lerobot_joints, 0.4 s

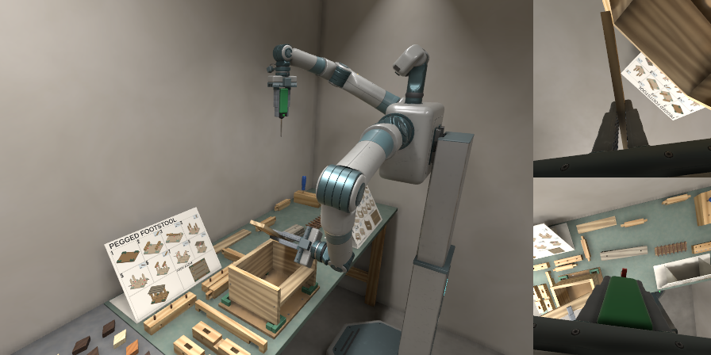R joints 119 -7 -88 61 116 -102 93, 575 153 675, 0 0 -100, -36 -93 0, 42. L joints 149 96 128 119 -89 -82 16, 356 505 278, 100 0 -1, -1 64 -77, 11. Torso joints 930. Base. Camera -213 1335 823, 56 -77 -31, -80 -59 1
{"right_j1.pos": 119.0, "right_j2.pos": -7.4, "right_j3.pos": -87.8, "right_j4.pos": 60.7, "right_j5.pos": 116.0, "right_j6.pos": -101.9, "right_j7.pos": 92.6, "right_grip.pos": 33, "left_j1.pos": 148.9, "left_j2.pos": 95.7, "left_j3.pos": 127.7, "left_j4.pos": 119.5, "left_j5.pos": -89.1, "left_j6.pos": -82.5, "left_j7.pos": 16.0, "left_grip.pos": 9, "t1.pos": 930.2, "forward.pos": 0.0, "left.pos": 0.0, "turn_left.pos": 0.0}

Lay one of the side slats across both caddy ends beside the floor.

{"right_j1.pos": 119.1, "right_j2.pos": -7.4, "right_j3.pos": -87.7, "right_j4.pos": 60.6, "right_j5.pos": 116.0, "right_j6.pos": -102.0, "right_j7.pos": 92.6, "right_grip.pos": 25, "left_j1.pos": 149.6, "left_j2.pos": 95.8, "left_j3.pos": 127.9, "left_j4.pos": 119.7, "left_j5.pos": -88.6, "left_j6.pos": -81.8, "left_j7.pos": -2.4, "left_grip.pos": 0, "t1.pos": 930.4, "forward.pos": -0.1, "left.pos": 0.1, "turn_left.pos": 0.0}
